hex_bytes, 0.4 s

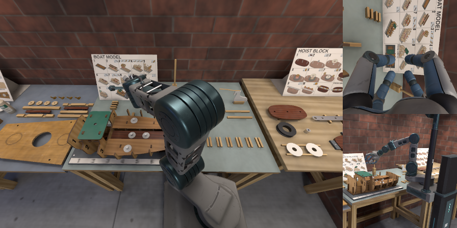R -193 472 558, -28 60 74, 67 -43 60, 37, tips 0 -28 157, 29 0 157, 0 28 157, -29 0 157. Base. Head 0 52. Camera 665, 0 78 62, 100 0 0

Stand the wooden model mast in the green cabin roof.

717A269097199B9AE4C3D800800800800800800800800800800800800800800800800800
